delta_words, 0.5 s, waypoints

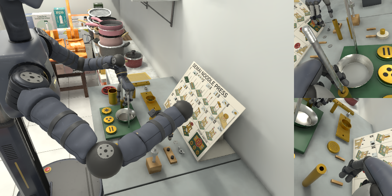R 118 635 661, 0 100 0, -4 0 100, 62, tips 15 8 125, 24 85 126, 6 85 126, -10 40 66, -21 39 60. L -111 661 901, -21 94 -28, -75 3 66, 34, tips 15 -23 125, 23 -71 126, 6 -71 126, -10 -41 65, -22 -39 59. Base. Camera 726, 2 57 82, 100 -4 0

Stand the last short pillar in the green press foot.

R open 1t501500500i500500500m500500500l500500500 L right 11 up 69 away 26 tipnear 2 ccw 11 tipleft 1 open 1t500500500i500500500m500500500r500500500l500500500
